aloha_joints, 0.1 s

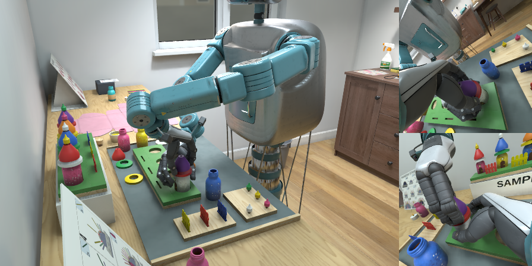R joints 61 -9 -89 65 -6 -31 138, 492 272 64, 1 87 -50, 100 -1 1, 51, tips 16 14 125, 21 79 125, 4 80 125. L joints 94 33 -101 54 124 -105 -133, 491 278 109, -5 -3 -100, 90 43 -6, 51, tips 20 -14 124, 21 -79 125, 3 -80 125. Torso joints 287. Base. Camera 753 1012 520, -37 -85 -37, -92 40 -1
[1.634, 0.580, -1.760, 0.942, 2.158, -1.838, -2.328, 0.53, 0.020, -0.014, 0.124, 0.021, -0.079, 0.125, 0.003, -0.080, 0.125, 1.059, -0.162, -1.562, 1.141, -0.107, -0.547, 2.414, 0.53, 0.016, 0.014, 0.125, 0.021, 0.079, 0.125, 0.004, 0.080, 0.125, 0.287, 0.000, 0.000, 0.000]

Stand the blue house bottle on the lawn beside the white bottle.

[1.663, 0.594, -1.765, 0.969, 2.171, -1.852, -2.312, 0.64, 0.017, -0.009, 0.124, 0.021, -0.085, 0.125, 0.004, -0.084, 0.125, 1.064, -0.160, -1.561, 1.150, -0.100, -0.553, 2.410, 0.65, 0.016, 0.007, 0.124, 0.021, 0.085, 0.125, 0.004, 0.086, 0.125, 0.287, 0.000, 0.000, 0.000]
